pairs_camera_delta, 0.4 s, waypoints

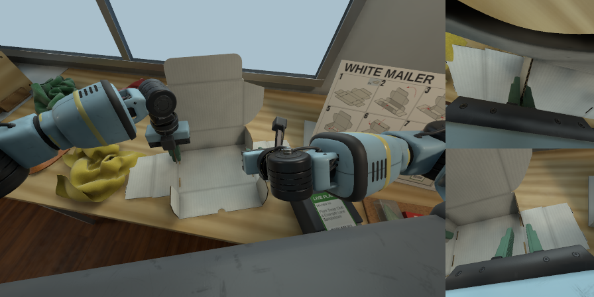R 93 10 504, -11 -17 98, 99 -12 9, 26. L -147 27 556, 2 69 72, 99 -12 8, 2. Base. Camera 1282, 0 -58 -81

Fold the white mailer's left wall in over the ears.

R: position x=+10 y=+80 z=-5 rotation rx=+8.8 ry=-0.6 rz=+1.0 | L: position x=+1 y=+25 z=+14 rotation rx=+21.5 ry=-2.7 rz=+1.8 grip=-2
